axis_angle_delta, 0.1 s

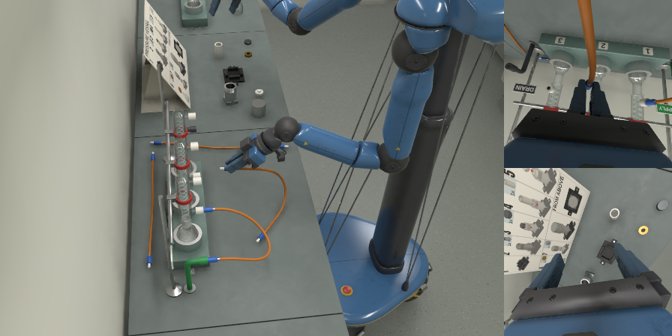R 491 -666 1083, 37 -10 -93, -80 -54 -25, 94. L 537 116 988, 74 -10 -67, 12 99 -1, 13. Base. Camera 643 1377 2213, -10 -71 -70, -99 12 1

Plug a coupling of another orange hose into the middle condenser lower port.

right position: 0.0 0.0 0.0
left position: 2.2 1.5 -0.2; rotation: 0.00 0.00 1.00 5.5; gripper: 0.0
base: 0.0 0.0 0.0
